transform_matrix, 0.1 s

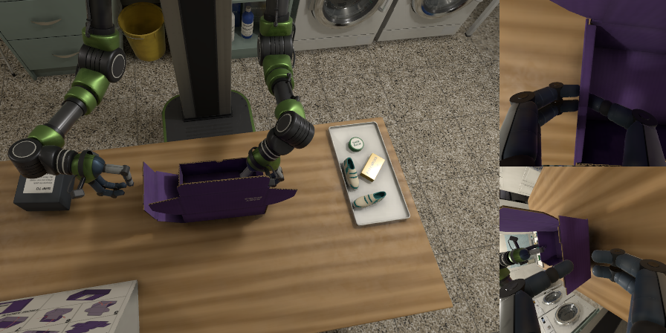R 592 -247 125, 29 69 -67, 0 -70 -72, 24, tips 0 -21 129, 12 20 130, -12 20 130. L 604 113 49, 21 0 -98, -4 -100 0, 4, tips 0 10 128, 12 -11 129, -12 -10 129. Base. Camera 973 -38 1010, -41 12 -91, 16 98 6
right matrix: 0.957 0.002 0.290 0.592 -0.207 -0.696 0.688 -0.247 0.203 -0.718 -0.665 0.125; gripper: 0.024; thumb: 0.000 -0.021 0.129; index: 0.012 0.020 0.130; middle: -0.012 0.020 0.130
left matrix: 0.977 -0.037 0.212 0.604 -0.037 -0.999 -0.003 0.113 0.212 -0.004 -0.977 0.049; gripper: 0.004; thumb: 0.000 0.010 0.128; index: 0.012 -0.011 0.129; middle: -0.012 -0.010 0.129
base: 0.000 0.000 0.000

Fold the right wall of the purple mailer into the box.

right matrix: 0.957 0.002 0.289 0.592 -0.207 -0.696 0.688 -0.241 0.203 -0.718 -0.666 0.094; thumb: 0.000 -0.020 0.129
left matrix: 0.977 -0.039 0.209 0.603 -0.038 -0.999 -0.007 0.112 0.209 -0.002 -0.978 0.046; gripper: 0.000; thumb: 0.000 -0.003 0.120; index: 0.012 0.003 0.120; middle: -0.012 0.003 0.121
